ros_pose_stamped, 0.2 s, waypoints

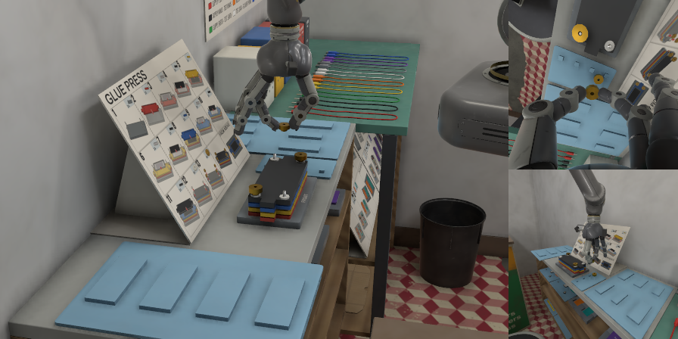R 545 -30 113, 0 0 -100, 81 59 1, 18, tips 0 -24 175, 30 96 176, 0 18 177, -30 96 176. Base. Camera -162 1225 616, 49 -78 -39, -85 -52 -1
pose: {position: {x: 0.5447, y: -0.0302, z: 0.1129}, orientation: {x: 0.453, y: 0.892, z: 0.003, w: 0.001}}
gripper: {position: 0.0182}
thumb: {thumb_x: 0.0000, thumb_y: -0.0236, thumb_z: 0.1752}
index: {index_x: 0.0303, index_y: 0.0965, index_z: 0.1757}
middle: {middle_x: 0.0000, middle_y: 0.0179, middle_z: 0.1774}
ring: {ring_x: -0.0303, ring_y: 0.0955, ring_z: 0.1761}
base: {forward: 0.0000, left: 0.0000, turn_left: 0.000}

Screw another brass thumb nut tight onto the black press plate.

pose: {position: {x: 0.5411, y: -0.0206, z: 0.1148}, orientation: {x: 0.258, y: 0.966, z: -0.001, w: -0.002}}
gripper: {position: 0.0033}
thumb: {thumb_x: 0.0000, thumb_y: -0.0110, thumb_z: 0.1708}
index: {index_x: 0.0303, index_y: 0.0955, index_z: 0.1763}
middle: {middle_x: 0.0000, middle_y: -0.0022, middle_z: 0.1693}
ring: {ring_x: -0.0303, ring_y: 0.0948, ring_z: 0.1764}
